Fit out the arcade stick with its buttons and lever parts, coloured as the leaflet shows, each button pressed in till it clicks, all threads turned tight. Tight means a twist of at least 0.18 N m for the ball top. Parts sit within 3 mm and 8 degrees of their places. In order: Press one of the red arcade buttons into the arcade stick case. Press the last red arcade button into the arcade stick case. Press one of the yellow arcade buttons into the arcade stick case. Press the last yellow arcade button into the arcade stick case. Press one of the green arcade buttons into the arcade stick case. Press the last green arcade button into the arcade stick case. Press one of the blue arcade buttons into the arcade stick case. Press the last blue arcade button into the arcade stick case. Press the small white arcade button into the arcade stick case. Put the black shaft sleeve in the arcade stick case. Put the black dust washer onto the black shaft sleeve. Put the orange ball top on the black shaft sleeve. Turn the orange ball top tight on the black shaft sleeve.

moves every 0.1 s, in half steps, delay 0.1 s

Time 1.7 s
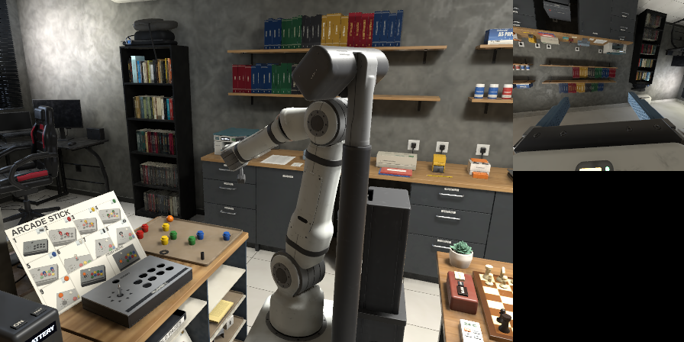C515 R494567575513507599402514512110e542528453

hold
B500500498
B500500492
B500500483
B500500471
R502500501 B500500460
B500500449
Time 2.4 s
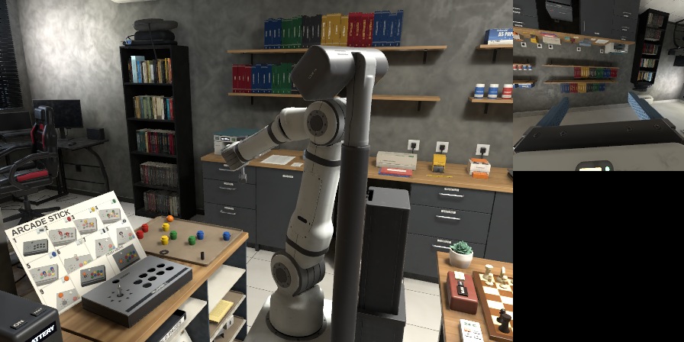C515 R496567576515507599402514514110e542528453

B500500438
B500500428
R502500501 B500501417
B500501407
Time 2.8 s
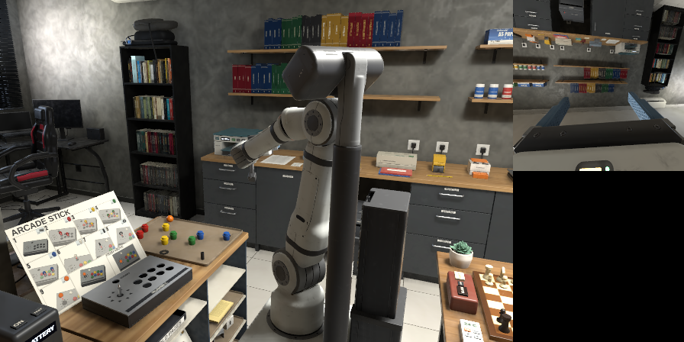C515 R506567580524507597404514523110e541529453

B499502400
B499501390
R502500501 B500501383
B499503378
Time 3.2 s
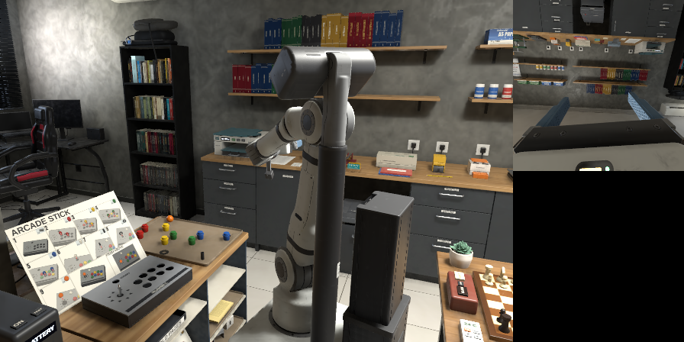C515 R530567585543506590410514541110e539529453

R502498494500502500500 B500502375
B502500374
B500504374
B495507379
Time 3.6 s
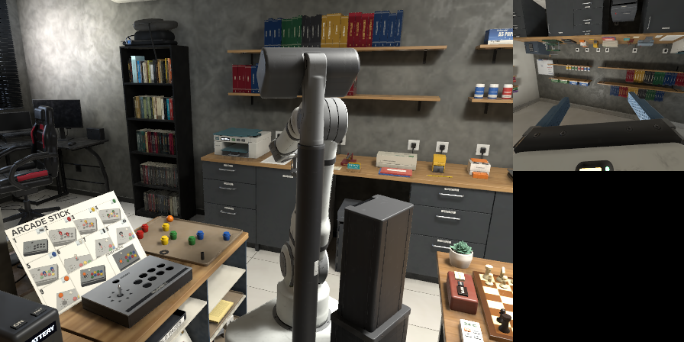C515 R562568587564507576424514563110e537528456

B500500392
B502499392
R501504509500500500500 B501505397
R490488480 B503502397
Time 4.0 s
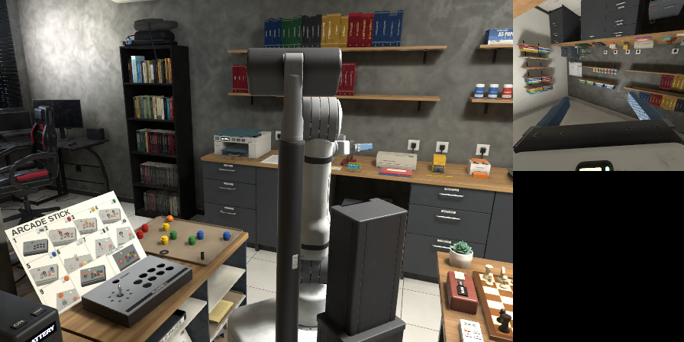C515 R594569577582508556443515581110e535528456

B504501397
B500506405
B501505409
B502502416
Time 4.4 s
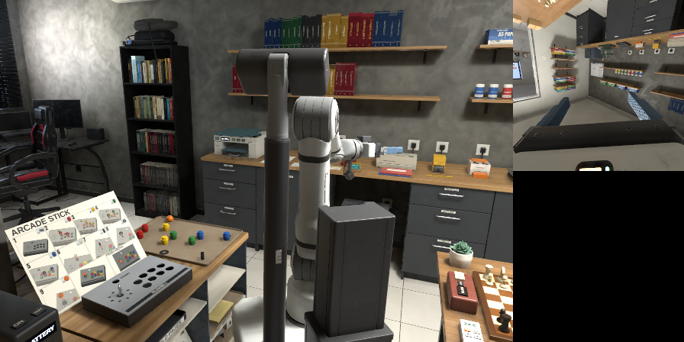C515 R614568565592507539460514590110e533528458

B499506425
B499506435
R495496496 B501503448
B502504454
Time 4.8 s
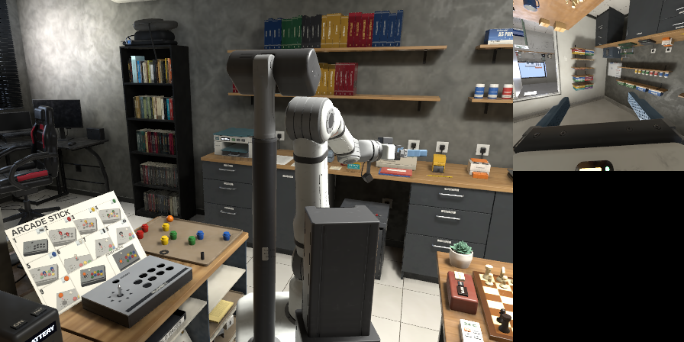C515 R629567548597506523477514596110e532529460

R494498500 B503505463
B503505471
hold
B506505487
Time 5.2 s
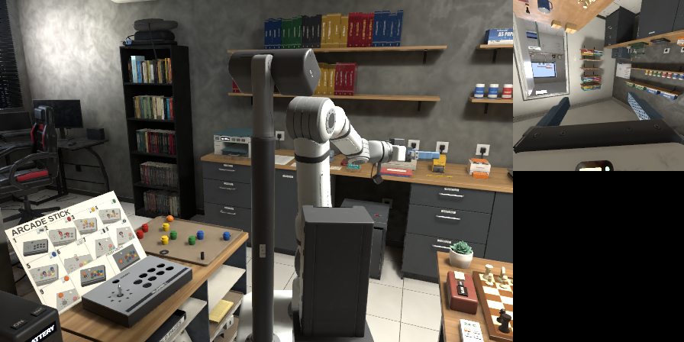C515 R638567540599507513486514598110e533528460

R496498499500498500500 B513505492
B520505493
B526505493
B533504492
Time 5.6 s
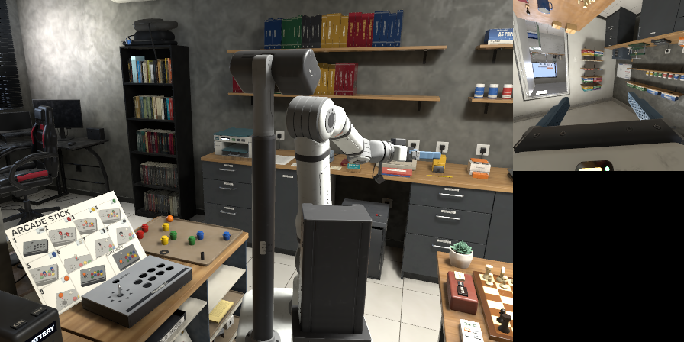C515 R638568544599507514486514598110e533529464

B540504489
B546503487
B551503487
B555502487
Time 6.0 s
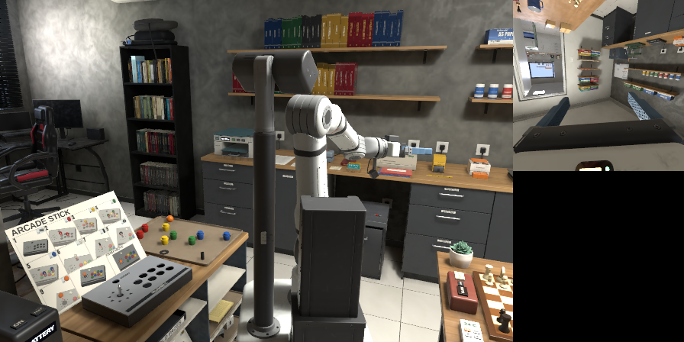C515 R638567559599507514485514598110e533529479

B558501487
B560501487
B562500487
B562500487
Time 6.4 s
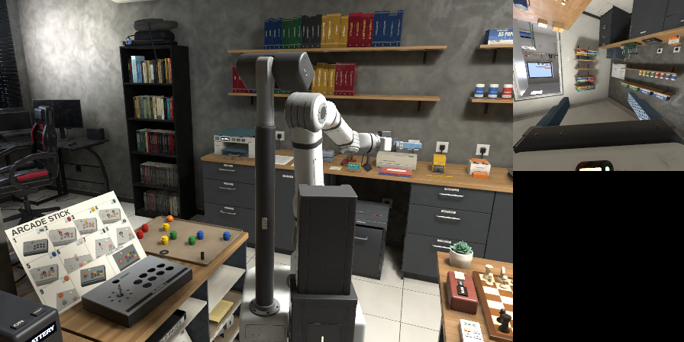C515 R639567581599507514485514598110e534529501

B561499487
B560499486
B558498486
B554498487
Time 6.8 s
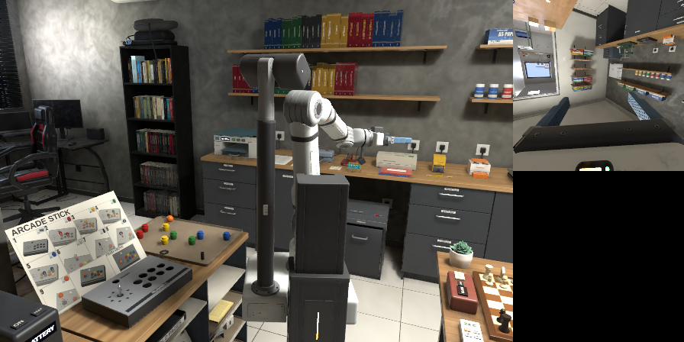C515 R640567605599507514485514598110e535529525

B549497488
B543497490
B537497492
B531497494
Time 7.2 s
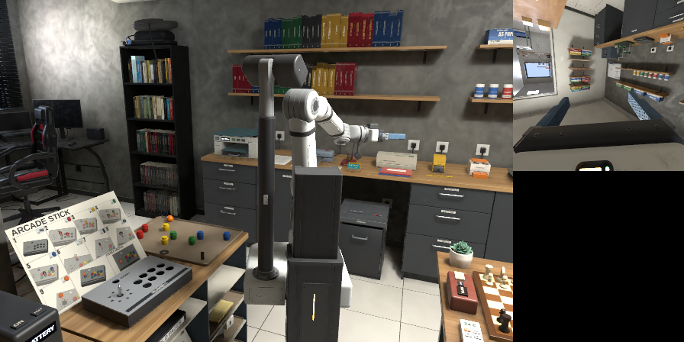C515 R642568624599507513486514598110e536529545

B525496496
B517496498
B509496501
hold
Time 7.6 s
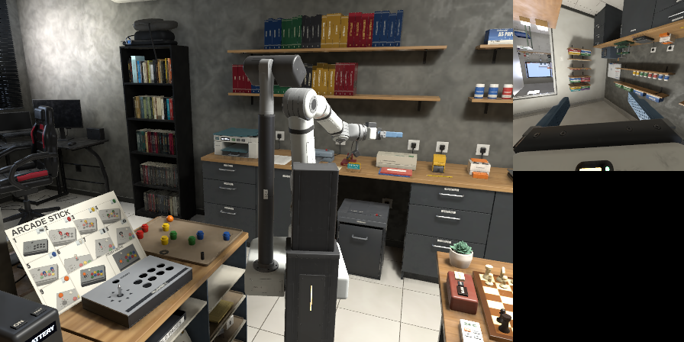C515 R643568634599507512487514598110e536529555

hold
hold
R495504521505498504460 B500500500
R487510544511494510460
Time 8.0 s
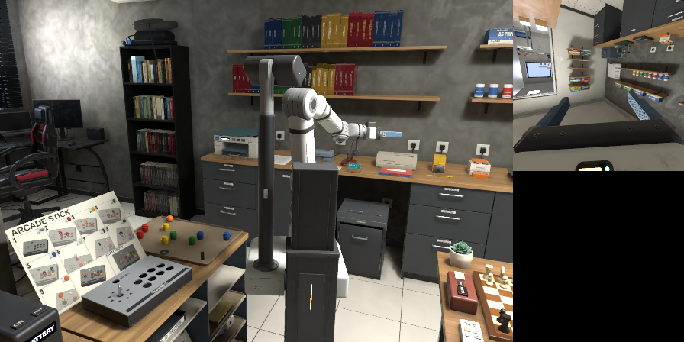C515 R643568634599507512487514598110e536529556

R476520576518490517460
R466526594523488520460
R453530607523486525460
R446530610525486527460
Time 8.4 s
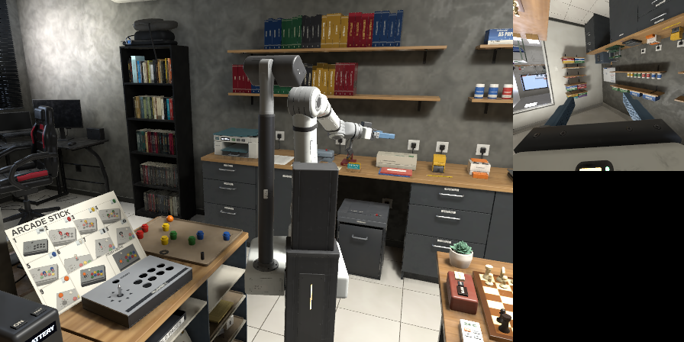C515 R639571647597514518481502598086e541527561

R438530608523486527461
R433532604523488527500
R426534600521488526500
R421534596518488527500
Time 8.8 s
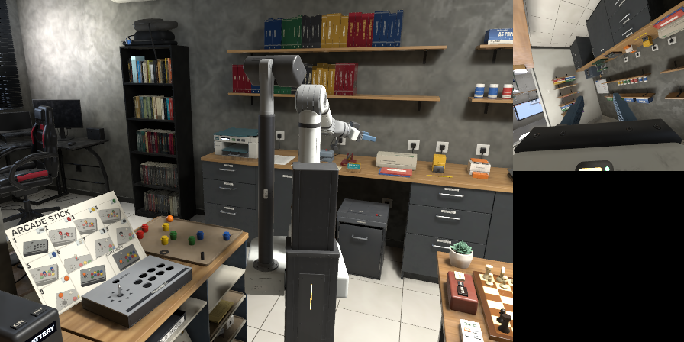C515 R628577668592527530475482595050e547526569

R417534590516488527500
R412534586516490529500
R407534582514490528500
R404534577514490528500
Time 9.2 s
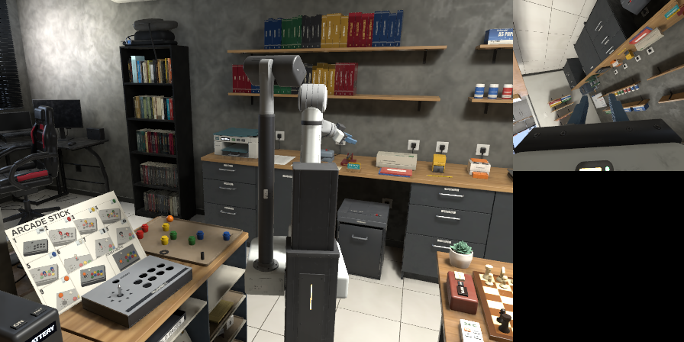C515 R612584687583539540473465590038e549526579

R400534572512492527500
R397534567510492527500
R393534561508492526500
R392534556508492526500
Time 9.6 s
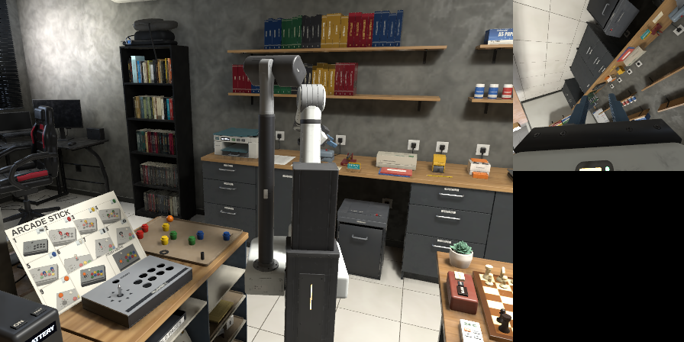C515 R592591702573549548476453585038e549527588

R390534551508494526500
R387534546508494526500
R383534541506494527500
R383534534504494527500
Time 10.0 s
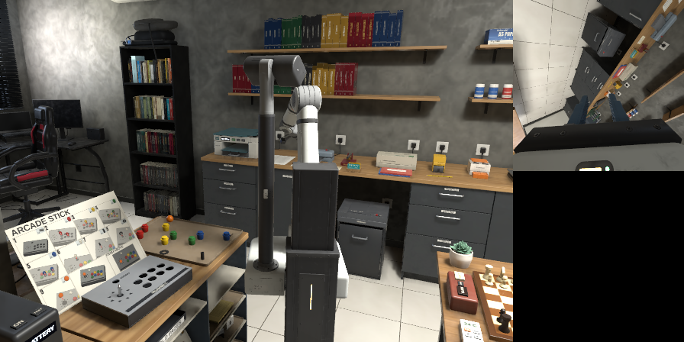C515 R571598713562558554482444581038e546529596

R382534530502494526500
R382534525502494524500
R379532520502494524500
R378534516501494523500
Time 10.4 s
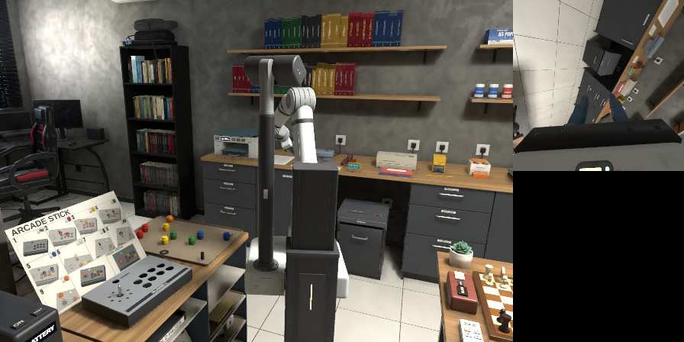C515 R547604720549566557489440579038e541531603

R379534510500496525500
R378534505498496525500
R378532499498496525500
R379532497497496522500
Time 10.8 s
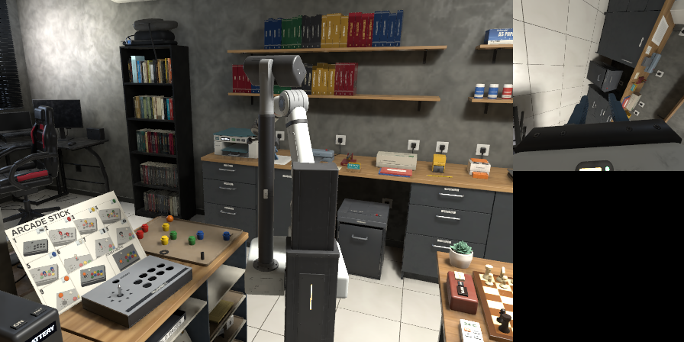C515 R526611723538572559496438578038e534533609

R379534491497496522500
R378532486495496521500
R380532481495498521500
R382532475495498521500
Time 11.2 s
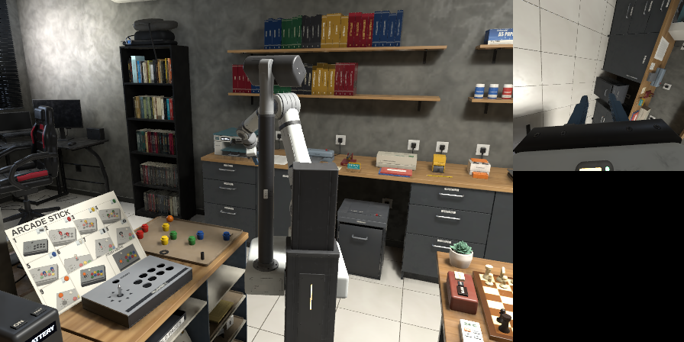C515 R498618722523578558504440580038e527536613

R381532470495498521500
R383532467493498521500
R384530463491498520500
R385532459491496520500
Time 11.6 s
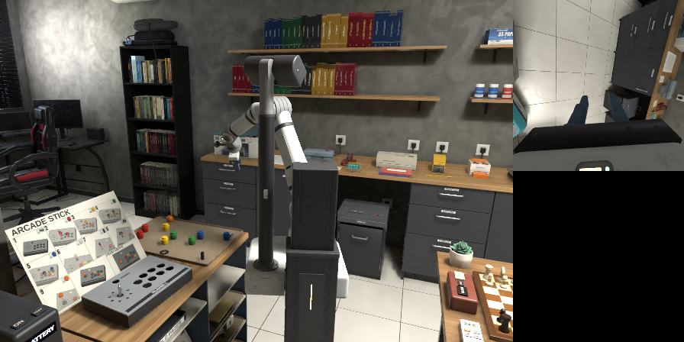C515 R475624717511583555512444582038e518540615

R387532453492498518500
R388532450492498518500
R390532446490498518500
R393530443490498518500
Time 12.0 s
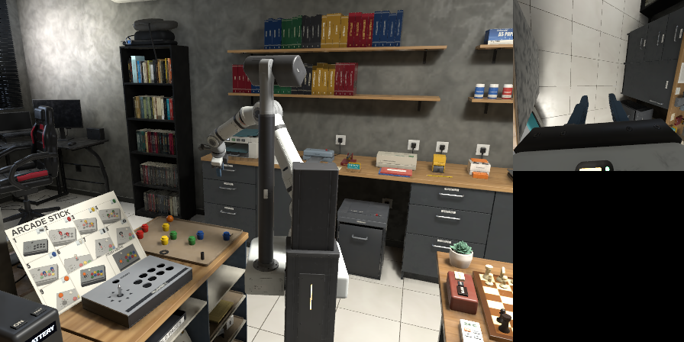C515 R455630709502586551517450585038e510544616

R395532437488498517500
R395532435488498517500
R400532433489500515500
R404532429489500515500
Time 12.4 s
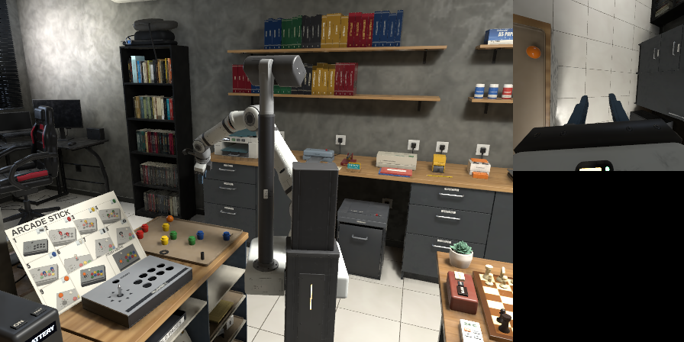C515 R430637697489589544522459589038e501548615

R405532424487500514500
R413530426487500514500
R443518449
hold
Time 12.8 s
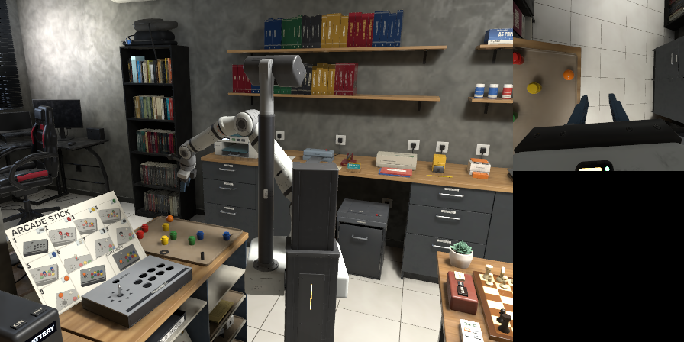C515 R411644683481591537526469591038e492553613

hold
hold
R500500500
R480506483497498503500
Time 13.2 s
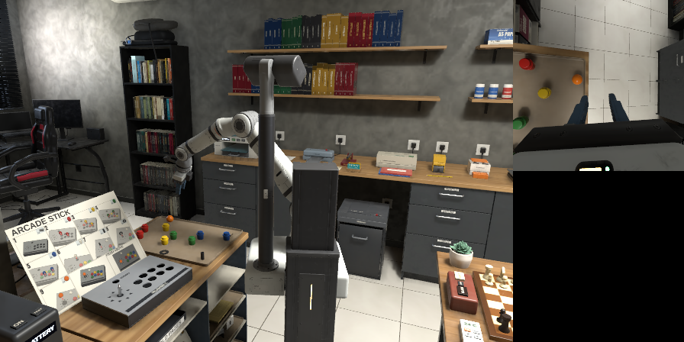C515 R408645680480591536527470592038e491553612

R449518451491500508500
R425530422488500511500
R417536409486500510500
R421534408485500512500
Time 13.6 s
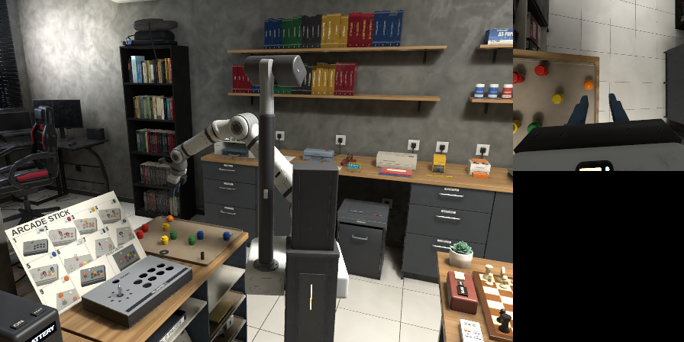C515 R400648672476592531528476593038e487556610

R424536407485500512500
R427536404486500510500
R432538401484500509500
R436538402484500509500
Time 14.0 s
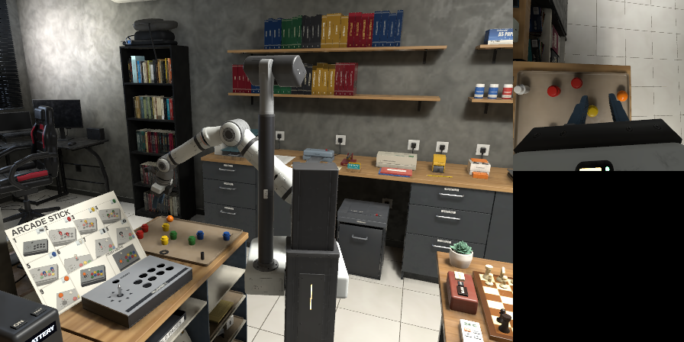C515 R386654656470592524529485595038e479561605

R442542404485502508500
R454542417487500506500
R469538441490500503500
R485526470495500503500
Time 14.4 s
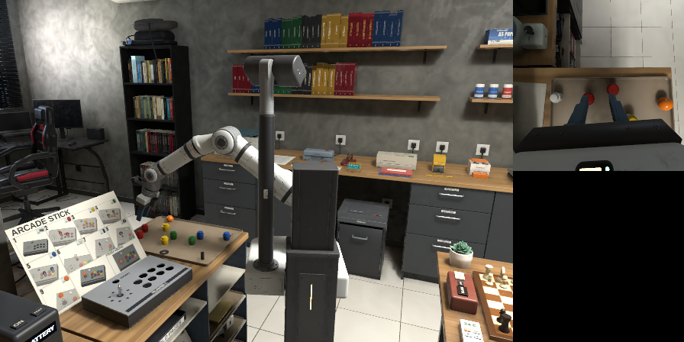C515 R373662637465592515531496595038e471568600

R494512487
hold
hold
hold
